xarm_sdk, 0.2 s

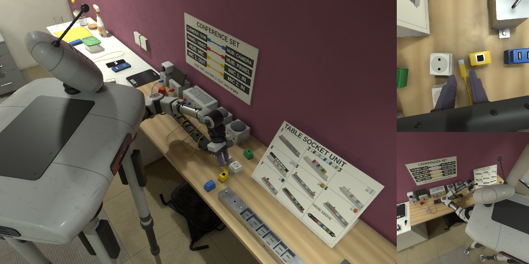R 365 -475 64, -20 -28 -94, -82 57 1, 24. Base. Camera -460 -492 1007, 72 12 -68, 16 -99 0
arm.set_servo_cartesian([364.6, -474.6, 63.9, 179.7, -20.1, -124.4])
arm.set_gripper_position(185)
base.move(0.0, 0.0, 0.0)

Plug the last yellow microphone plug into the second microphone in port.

arm.set_servo_cartesian([363.6, -474.9, 47.9, 180.4, -19.9, -125.2])
base.move(0.1, -0.2, 0.0)
